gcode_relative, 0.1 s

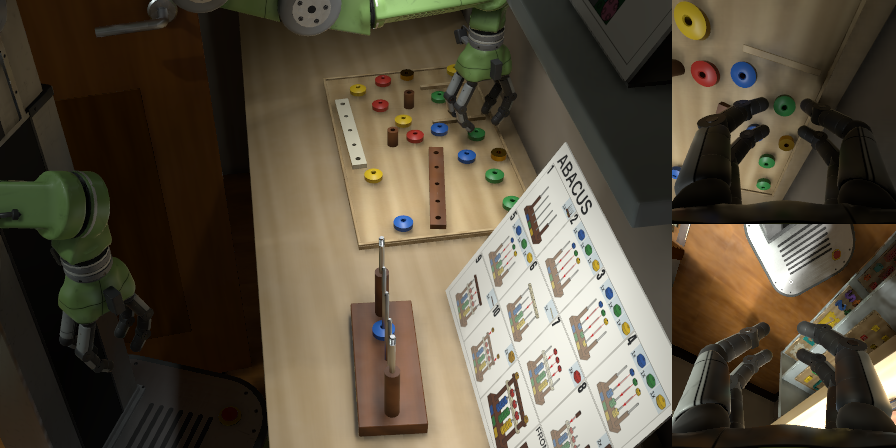R 169 -184 65, 0 0 -100, 46 89 0, 30, tips 18 -23 146, 18 23 147, -18 23 147, -18 -23 147. L 551 481 57, -1 -1 -100, 78 63 -2, 34, tips 18 25 146, 18 -25 146, -18 -25 147, -18 25 146. Base. Camera 721 -854 982, -24 71 -66, 96 29 -4

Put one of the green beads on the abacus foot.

T1 G91 G1 X0.0 Y0.0 Z0.0 A0.0 B0.0 C0.0 S30.1
T2 G91 G1 X0.1 Y-0.1 Z-0.4 A0.0 B0.0 C0.0 S34.7
